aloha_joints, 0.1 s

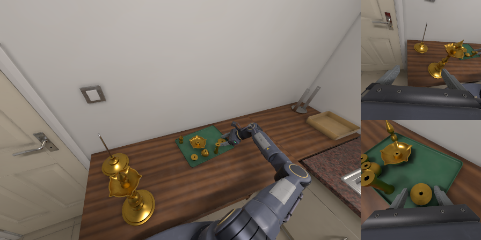R joints 74 81 81 55 126 -68 -78, 549 -503 857, 45 51 -73, 75 -66 0, 69. L joints 84 -40 -16 137 41 89 64, 185 312 1168, 78 -21 -59, -18 -98 11, 110. Torso joints 576. Base. Head -19 41. Camera 51 -29 1597, 71 -24 -66, -32 -95 0
[1.470, -0.706, -0.279, 2.387, 0.708, 1.555, 1.113, 1.00, 1.287, 1.411, 1.415, 0.962, 2.197, -1.180, -1.363, 0.63, 0.576, 0.000, 0.000, 0.000, -0.329, 0.722]

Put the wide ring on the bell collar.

[1.470, -0.705, -0.279, 2.387, 0.708, 1.554, 1.113, 1.00, 1.286, 1.415, 1.413, 0.960, 2.194, -1.177, -1.365, 0.63, 0.576, 0.000, 0.000, 0.000, -0.328, 0.722]
